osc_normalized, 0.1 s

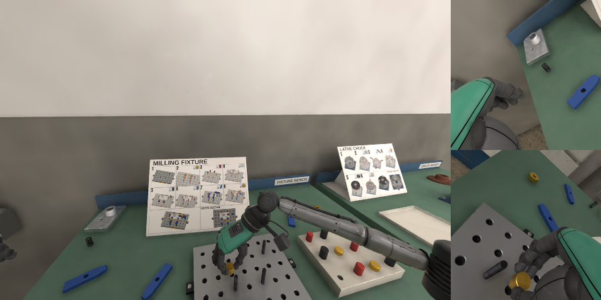R 435 -73 61, 0 1 -100, -9 100 1, 16, tips 16 32 124, 24 62 125, 6 63 125, -10 43 56, -22 42 51. L 385 424 178, 1 -1 -100, -98 -17 -1, 96, tips 15 12 123, 21 -106 124, 4 -106 125, -13 -107 122, -28 -104 102. Base. Head -8 13. Camera 137 -12 512, 94 -13 -31, -13 -99 1

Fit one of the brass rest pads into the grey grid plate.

[0.005, -0.018, -0.014, 0.000, 0.000, 0.000, 0.98, 0.000, 0.000, 0.000, 0.000, 0.000, 0.000, 0.000, 0.000, 0.000, 0.000, 0.000, 0.000, 0.000, 0.000, 0.000, 0.000, 0.000, 0.000, 0.000, 0.000, 0.000, -1.00, 0.000, 0.000, 0.000, 0.000, 0.000, 0.000, 0.000, 0.000, 0.000, 0.000, 0.000, 0.000, 0.000, 0.000, 0.000, 0.000, 0.000, 0.000, 0.000, 0.000]
